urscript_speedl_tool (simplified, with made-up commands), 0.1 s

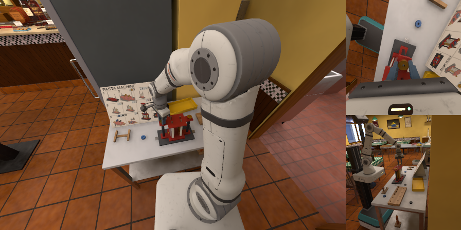R -64 530 427, 0 100 0, -59 0 81, 27. Base. Camera 721, 0 75 66, 100 0 0

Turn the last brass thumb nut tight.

speedl(in_tool([0.004, 0.000, 0.001, 0.01, 0.04, 1.96]), a=5)
rq_move(206)
set_base([0.000, 0.000, 0.00])
